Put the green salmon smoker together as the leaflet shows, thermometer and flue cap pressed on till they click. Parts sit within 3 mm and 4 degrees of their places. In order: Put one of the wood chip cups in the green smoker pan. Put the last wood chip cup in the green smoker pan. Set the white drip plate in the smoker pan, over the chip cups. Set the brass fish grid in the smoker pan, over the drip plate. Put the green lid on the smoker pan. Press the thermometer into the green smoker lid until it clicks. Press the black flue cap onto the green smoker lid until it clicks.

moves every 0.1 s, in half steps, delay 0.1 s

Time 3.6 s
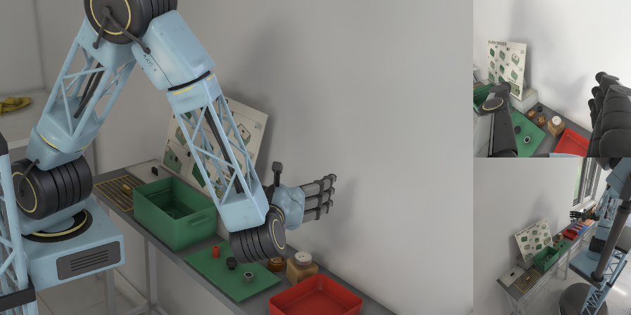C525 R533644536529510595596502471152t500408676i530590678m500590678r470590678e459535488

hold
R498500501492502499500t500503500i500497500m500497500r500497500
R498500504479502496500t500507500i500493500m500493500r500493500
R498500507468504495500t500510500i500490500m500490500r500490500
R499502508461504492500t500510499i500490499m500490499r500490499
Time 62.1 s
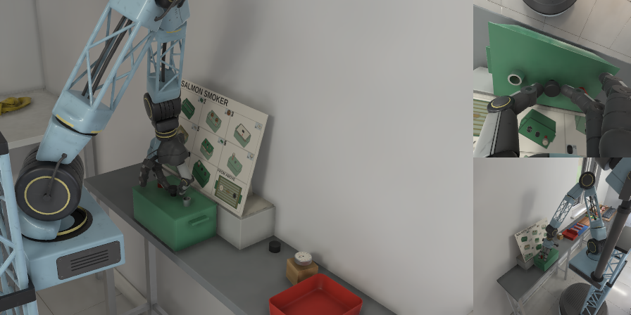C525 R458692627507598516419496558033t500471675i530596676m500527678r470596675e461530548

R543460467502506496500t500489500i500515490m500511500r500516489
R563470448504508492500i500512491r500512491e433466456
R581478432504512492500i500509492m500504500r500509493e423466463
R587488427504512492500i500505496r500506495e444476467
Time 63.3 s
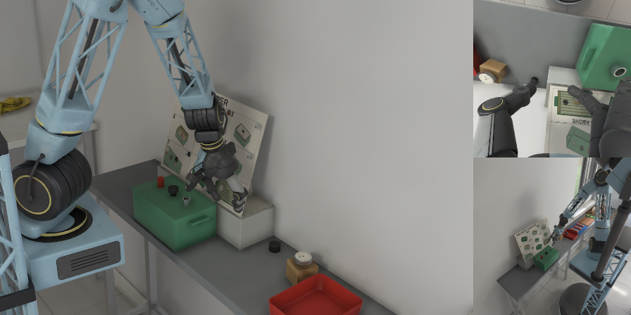C525 R500684589522596518431502573060t500457675i530622659m500541678r470623659e446522523

R571514409502514493500
R572516411504514495500
R580522420504514495500e537520463
R589530436503518498500e555528473
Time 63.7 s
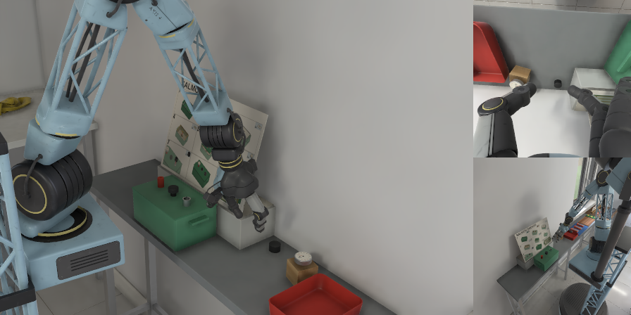C525 R514687571526595518438502579060t500457675i530622659m500541678r470623659e450524516

R596536461504520499500e570536489
R602542484506520501500e582544502
R600544498504520502500e586548506
R588542505504518502500e579548507
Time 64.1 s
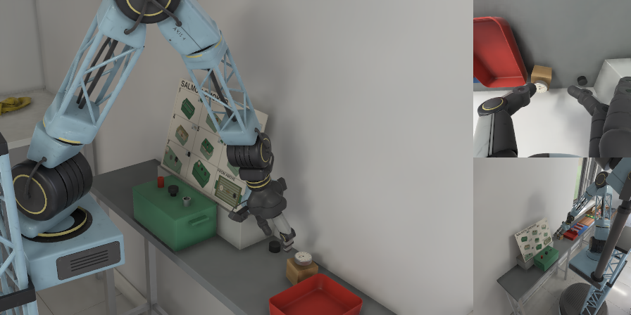C525 R533694562528594518448499586060t500457675i530622659m500541678r470623659e464532510

R563532509504512502500e556536507
R531516507e529518511
R509502505500502500500e507502512
Re497496510
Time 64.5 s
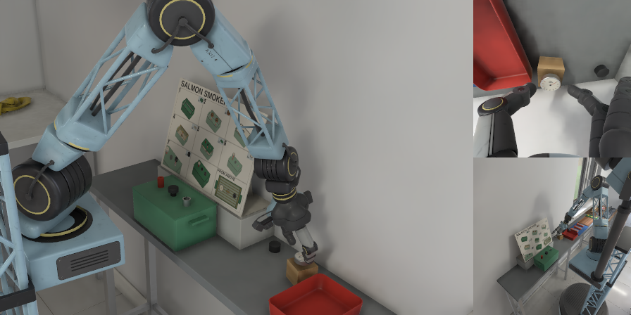C525 R546701563528594518456496590060t500457675i530622659m500541678r470623659e476540510

hold
hold
R500500500
hold
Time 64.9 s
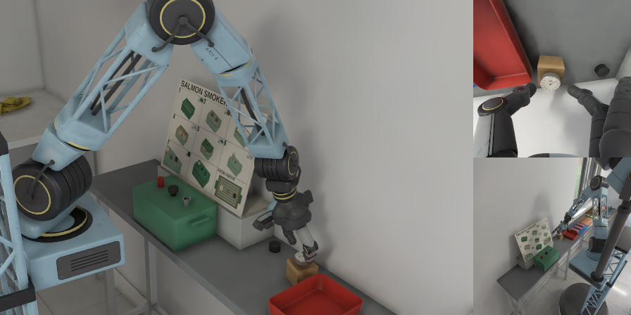C525 R546701563528594517457496590060t500457675i530622659m500541678r470623659e476539511

hold
R501500502
hold
hold
hold
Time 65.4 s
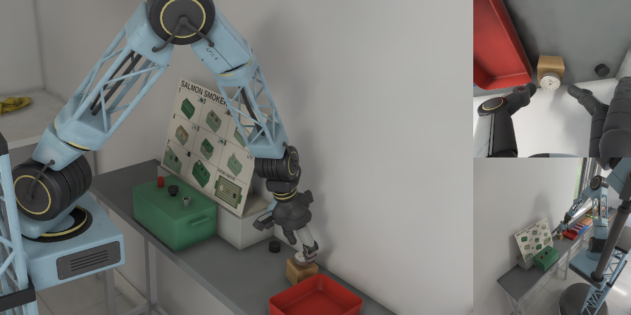C525 R546701563528594517457496590060t500457675i530622659m500541678r470623659e476540511

R508516501500502500500
R514532502500504500500t500501500i500503498m500499500r500502498
R514538502t500500501
R504530499t500508499i500500499m500487498r500501499
R499514498t500501500i500501499m500499500r500503497
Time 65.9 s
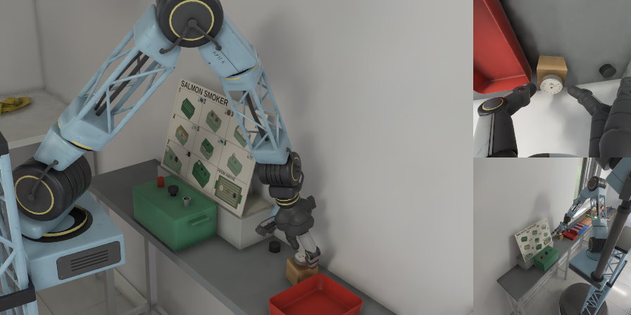C525 R548705563528594517458496591060t500457675i530623658m500540678r470622659e480542515

R498506501500500500500t500501500m500499500r500503497
Rt500500501m500503501r500504496
Rm500499501r500503497
Rt500505500m500495500
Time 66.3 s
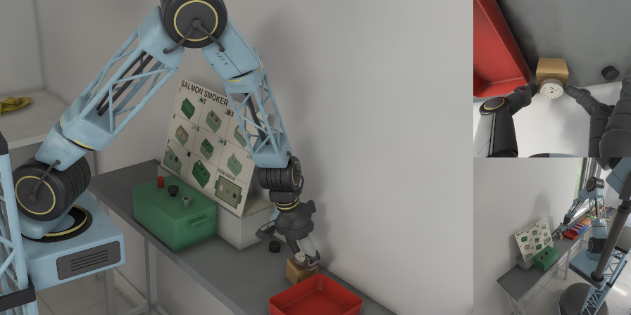C525 R548708563528594517458496591053t500460676i530625657m500536677r470621660e481543517

Rt500508500m500491500
Rt500510500m500495500
Rt500505500m500496500
Rt500506498i500499501m500490497r500503497
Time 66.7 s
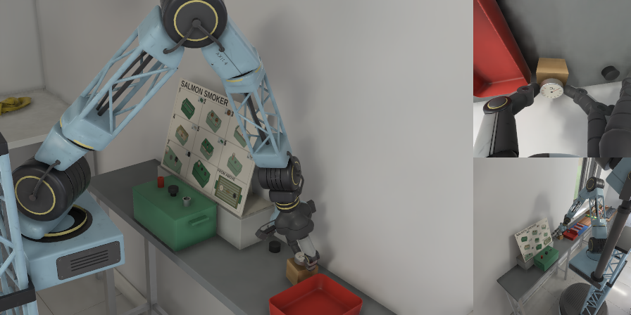C525 R548708563528594517458496591042t500466676i530625657m500531678r470621661e481543518

Rt500519494i500494505m500468488r500500499
Rt500531487i500493506m500451476r500497503
Rt500534485i500492506m500449473r500494504
Rt500535485i500492506m500450474r500494504
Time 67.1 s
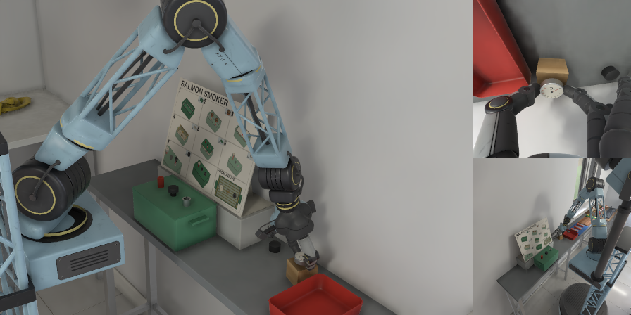C525 R548708563528594517458496591038t500468675i530619662m500529677r470617664e481543518

Rt500533486i500492506m500451475r500493505
Rt500532487i500492505m500452476r500492505
Ri500492505r500492505
Ri500492505m500453477r500493504
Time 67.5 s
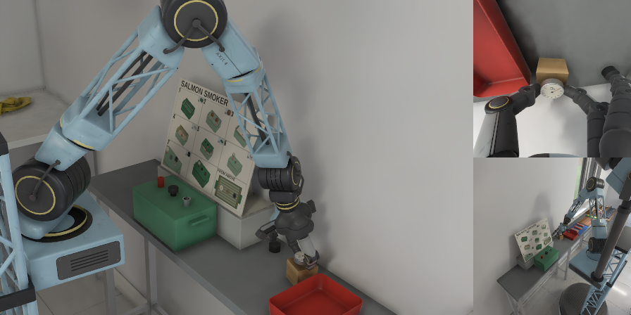C525 R548708563528594517458496591038t500468675i530609669m500529677r470608670e481543518

R500492500t500531488i500492505r500493504
R500478500i500492505r500494503
R499466498i500494503
R499460498r500497501
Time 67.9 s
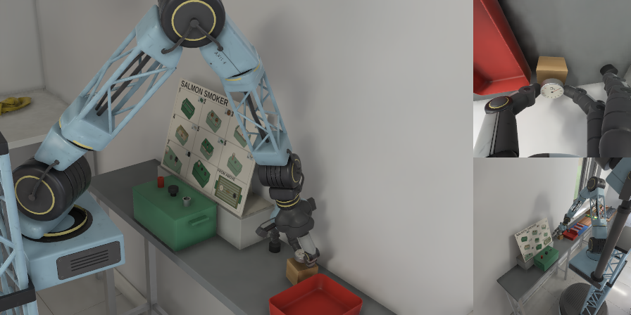C525 R548706563528594517458496591038t500468675i530600674m500529677r470600674e480542516

R500460500i500498501r500496501
R500460500i500497501r500496501e478492456
R497460500e477492457
R493458498e472488464
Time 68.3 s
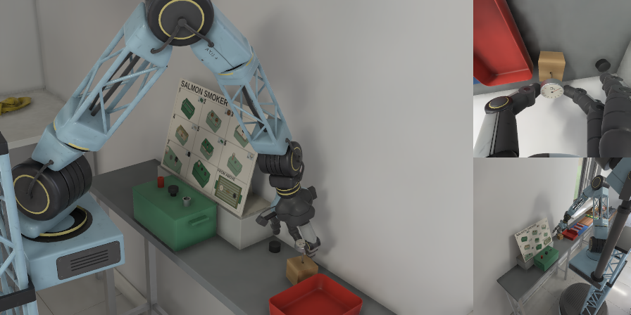C525 R548698563528594517458496591038t500468675i530596676m500529677r470595676e475540509

R473456501503496500500e458480472
R443450501503492500500e439468474
R414448504503488500500e422460477
R399450510501486502500e412456482
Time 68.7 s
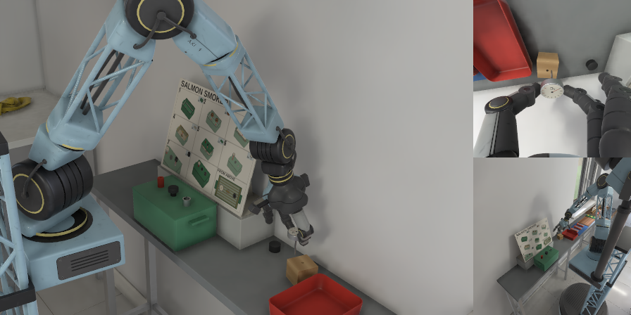C525 R541688563528594519455495589038t500468675i530595676m500529677r470594676e467535503

R393456522501488502500e414460494
R396460536501488502500
R402464553500490500500
R411470572500490500500
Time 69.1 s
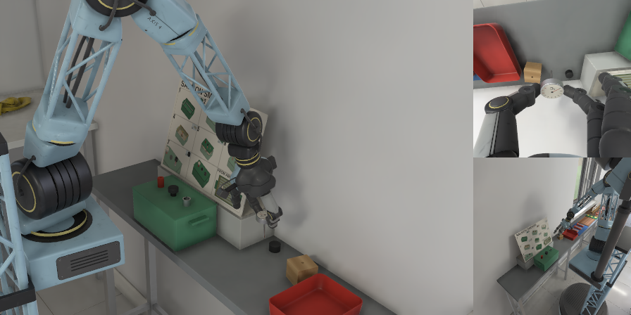C525 R520679568526594521448495585038t500468675i530595676m500529677r470594676e449526502

R418476587501492502500
R424480592500494503500
R427480595500494503500
R428482599
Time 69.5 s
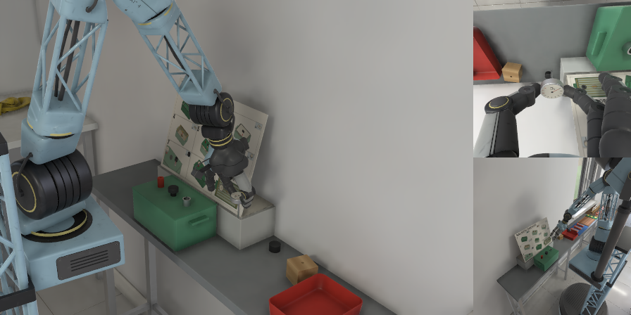C525 R504674584525594522444496583038t500468675i530595676m500529677r470594676e438520513

R427482598501494502500
R424484595
R422486589501494502500
R420490583e479496534
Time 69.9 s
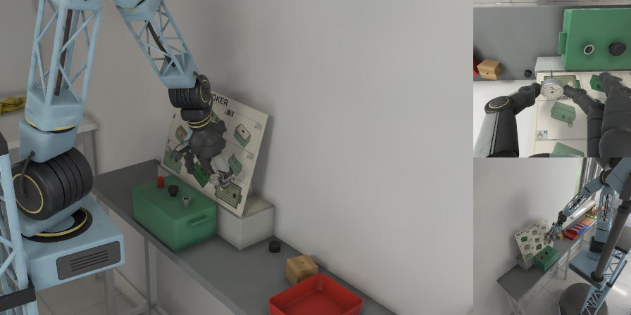C525 R489671604524594522442496581038t500468675i530595676m500529677r470594676e430518525

R422492576503496500500e487498528
R424494569503496500500
R426496565501494502500e502500522
R420498567501494502500e522506516
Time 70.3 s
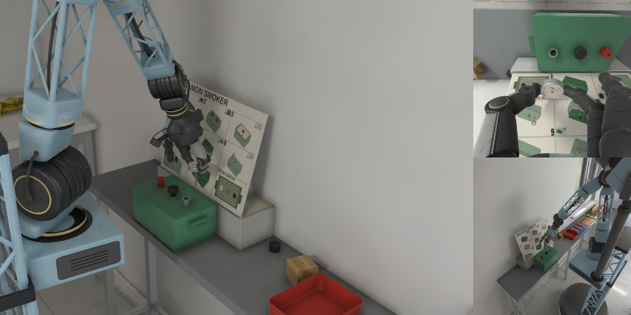C525 R474669618524594523440496580038t500468675i530595676m500529677r470594676e425516533

R416500571e542510515
R411500572500496500500e557514521
R411500572500494500500e572520530
R427510559e577524537
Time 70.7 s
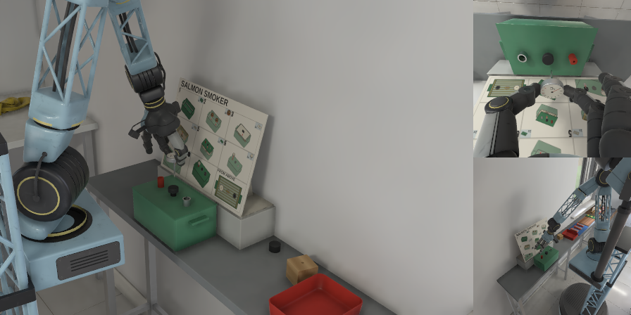C525 R456669632524594524437496578038t500468675i530595676m500529677r470594676e431518537

R448522543e574528543
R470524526e554522534
R486512511
hold
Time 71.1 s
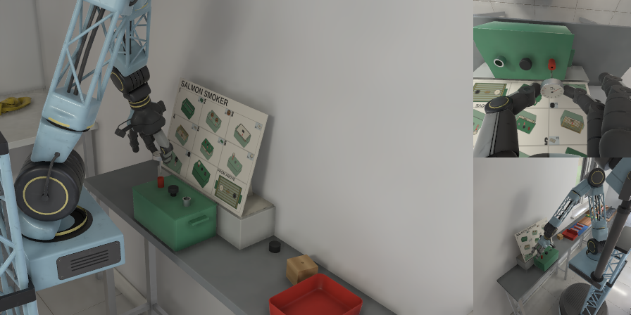C525 R447672640523594524436496577038t500468675i530595676m500529677r470594676e445523545

hold
R502500499500498500500
hold
hold
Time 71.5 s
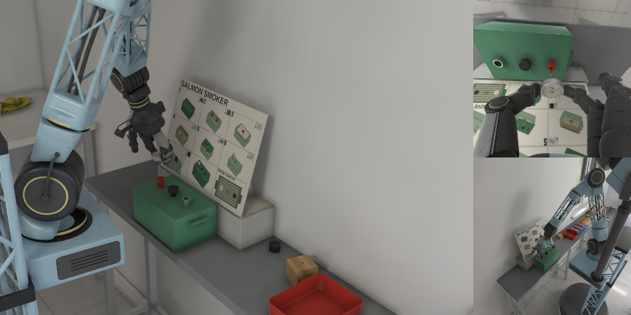C525 R447672640523594524435496576038t500468675i530595676m500529677r470594676e445523545

R500500500
R501504502
R501508502
R500510500
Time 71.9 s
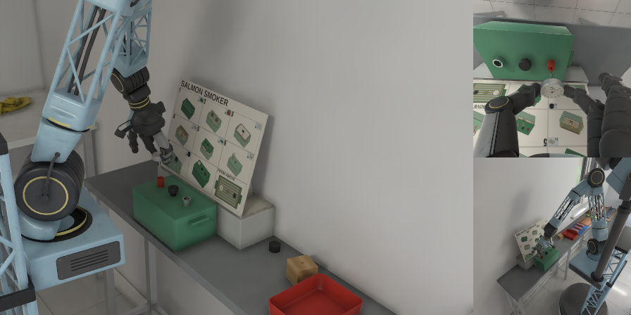C525 R447673640523594524435496576038t500468675i530595676m500529677r470594676e446523545

R500510500
R500512500
R500512500
R500510500
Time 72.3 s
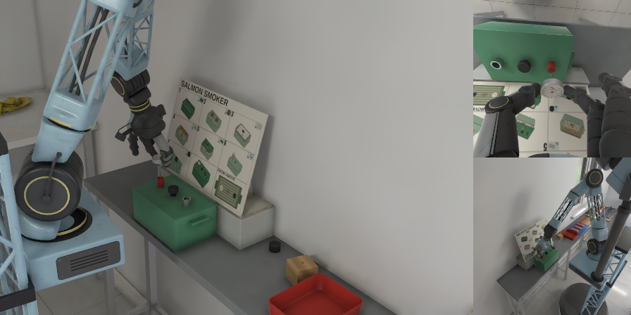C525 R447675640523594524436496576038t500468675i530595676m500529677r470594676e447524547

R500508500
R500510500
R500512500
R500510500
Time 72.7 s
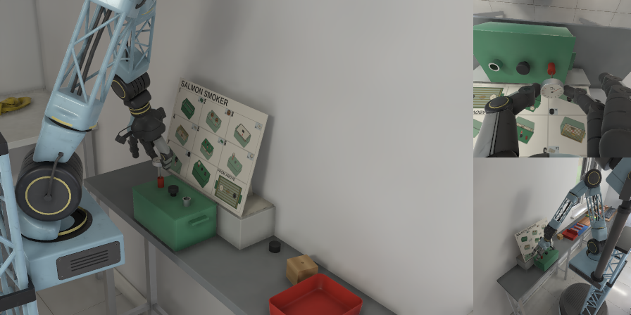C525 R447677640523594524435496576038t500468675i530595676m500529677r470594676e448525549

R502508499
hold
R499502498
hold
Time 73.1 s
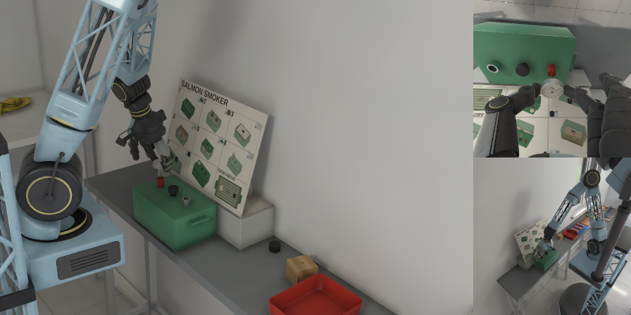C525 R447679640523594524435496576038t500468675i530595676m500529677r470594676e449525550

hold
R500500500
R500510500
R500520500
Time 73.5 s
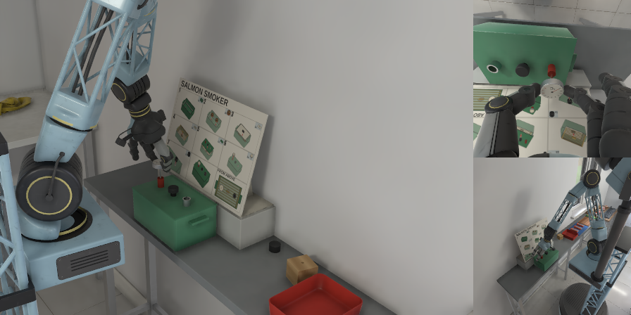C525 R447679640523594524435496576038t500468675i530595676m500529677r470594676e449525551

R500526500
R500526500
R500526500
R500532500
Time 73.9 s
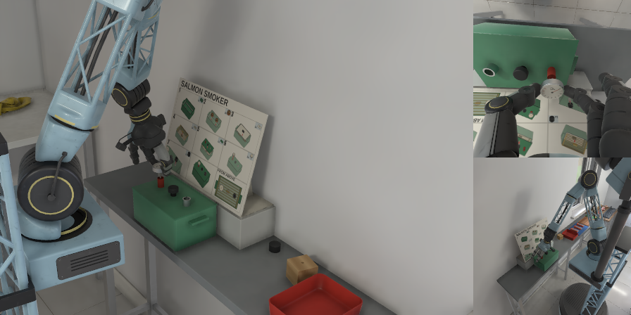C525 R447683640523594525435496576038t500468675i530595676m500529677r470594676e451527554

R501536502
R500530500
R499526498
R500524500
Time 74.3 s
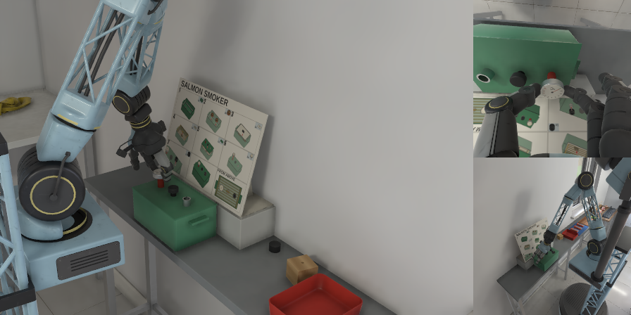C525 R447688640523594524435496576038t500468675i530595676m500529677r470594676e454529558

R500524500e522516516
Rt500532487m500452476e521516514
R500514500t500533486m500450475
R500506500t500535485m500448473
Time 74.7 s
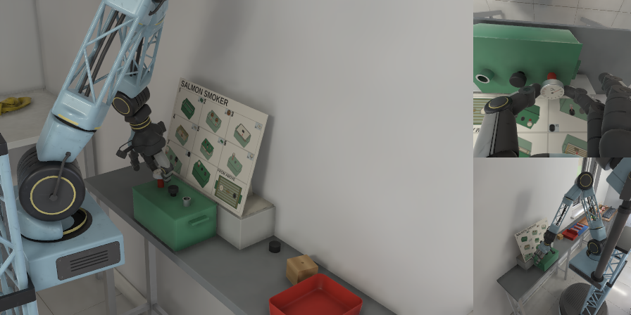C525 R447688640523594525435496576037t500469675i530595676m500529677r470594676e455530559

R500504500501500502500m500447472
Rt500536485
hold
hold
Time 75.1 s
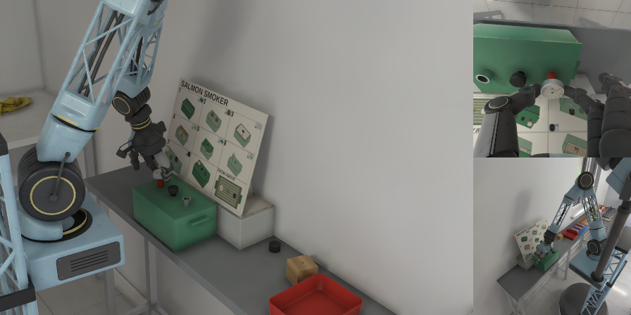C525 R447688640522594525435495576037t500469675i530595676m500529677r470594676e454530558

R500500500
R500496500
R500496500
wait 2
R500498500t500519494m500471489
R500500500t500501500m500499500
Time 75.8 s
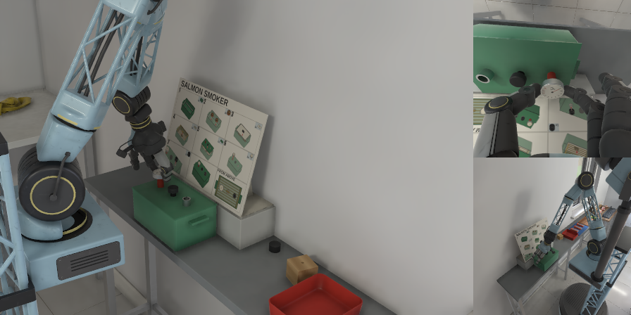C525 R447688640522594525435495576037t500469675i530595676m500529677r470594676e454529558

Rt500499500m500500501
Rm500501500
Rt500500499
Rt500499500i500502499m500500499r500502499
Rt500496500i500504498m500504500r500504498
R500490500i500505498r500505498
R502470499t500493500i500514493m500507500r500513494
R507454492499498498500t500491500i500517490m500509500r500515491
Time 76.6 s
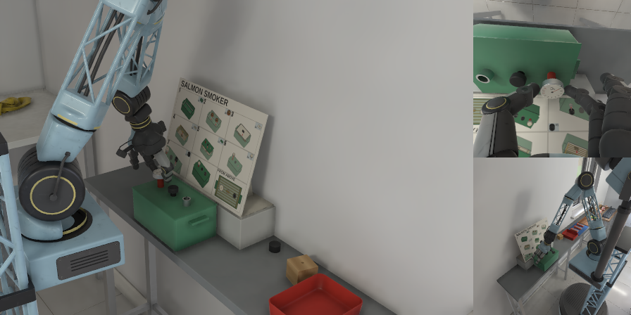C525 R447687640522594525435495576047t500464675i530598675m500534678r470598674e454529557

R521456481499494498500t500488501i500516489m500511501r500516490e458472449
R538468471497490500500t500487501i500513490m500511501r500515490e465476446
R554478458496484501500t500487501i500511492m500511500e464478444
R566486448494480499500t500487500i500508494m500511499r500508494e462480448
